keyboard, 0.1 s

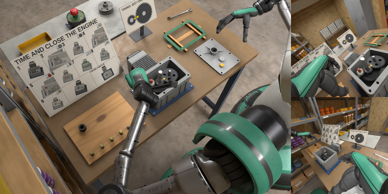R 375 797 771, -31 71 -64, -90 0 44, 96, tips 15 -12 123, 21 106 124, 4 106 125, -13 107 122, -28 104 102. L -11 843 556, 2 95 31, 34 28 -90, 43, tips 15 -4 124, 15 -80 126, 7 -44 74, -10 -40 66, -21 -39 60. Base. Camera 1926, 0 87 50, 100 0 0

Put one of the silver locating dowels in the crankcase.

L> a4 f10 s12 i1 q1 l2 x16 thumb 0 -5 0 index 0 5 0
